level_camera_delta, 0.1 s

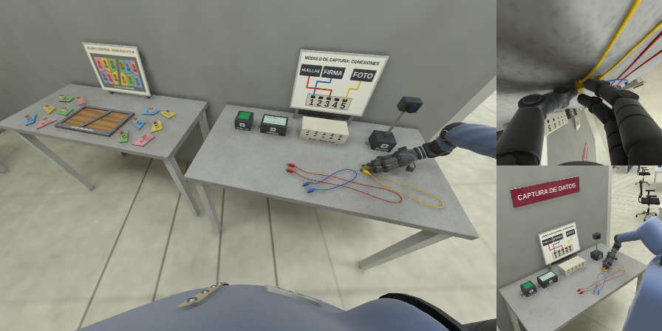R 637 716 596, -80 59 10, -39 -39 -83, 3, tips 0 -14 175, 15 16 179, -15 7 177. Base. Camera 739, 0 77 64, 100 1 0

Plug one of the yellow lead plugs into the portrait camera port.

R499501498499500500497t500505499i500491497m500498499 B500500500
